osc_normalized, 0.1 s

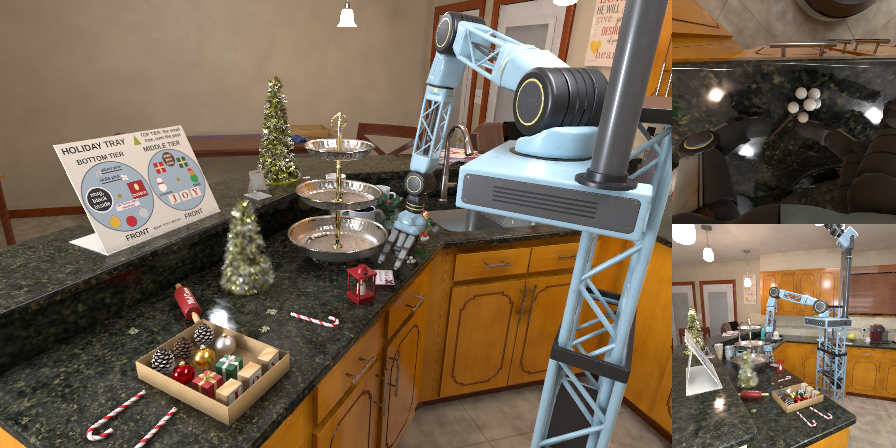R 520 -326 5, 11 6 -99, 0 100 6, 31, tips 0 -29 158, 30 125 157, 0 26 160, -30 125 156. Base. Camera -94 1044 681, 52 -78 -35, -83 -56 1

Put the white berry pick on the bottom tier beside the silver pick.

[0.000, 0.000, 0.000, 0.000, 0.000, 0.000, 0.68, 0.000, 0.000, 0.000, 0.000, 0.000, 0.000, 0.000, -0.011, 0.000, 0.000, 0.000, 0.000, 0.000, 0.000, 0.000]
